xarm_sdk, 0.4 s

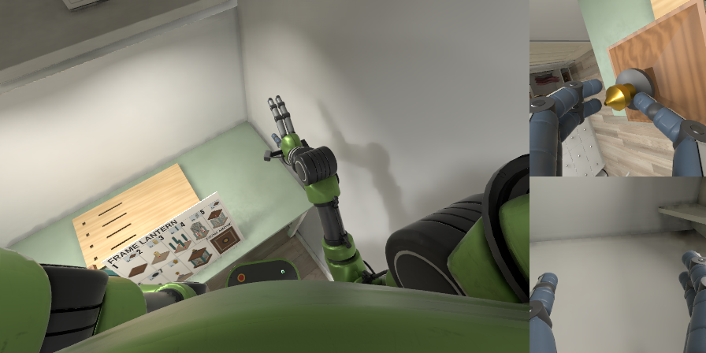R 529 -101 485, 96 25 -7, 7 2 100, 126, tips 0 -75 146, 12 74 147, -12 74 147. L 131 608 279, 1 64 -77, -3 -77 -64, 33, tips 0 26 145, 12 -25 147, -12 -24 146. Base. Head -8 64. Camera 93 -9 1017, 43 -6 -90, -14 -99 0
right.set_servo_cartesian([528.7, -100.9, 484.6, 94.3, 0.0, 104.7])
right.set_gripper_position(850)
right.move_thumb(0.0, -74.9, 145.6)
right.move_index(11.5, 73.7, 146.7)
right.move_middle(-11.5, 73.7, 146.7)
left.set_servo_cartesian([131.2, 607.5, 279.1, -140.1, 0.5, -1.7])
left.set_gripper_position(223)
left.move_thumb(0.0, 25.7, 145.3)
left.move_index(11.5, -24.5, 146.6)
left.move_middle(-11.5, -24.4, 146.4)
base.move(0.0, 0.0, 0.0)
head.move(-7.9, 64.0)

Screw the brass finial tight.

right.set_servo_cartesian([528.7, -100.5, 484.6, 94.3, 0.0, 104.8])
right.move_thumb(0.0, -74.8, 145.6)
right.move_index(11.5, 73.6, 146.8)
right.move_middle(-11.5, 73.6, 146.8)
left.set_servo_cartesian([134.9, 609.7, 278.3, -140.1, 0.2, 59.1])
left.set_gripper_position(221)
left.move_thumb(0.0, 26.3, 145.2)
left.move_index(11.5, -24.0, 146.5)
left.move_middle(-11.5, -24.2, 146.3)
base.move(0.0, -0.1, 0.0)
head.move(-7.9, 63.9)
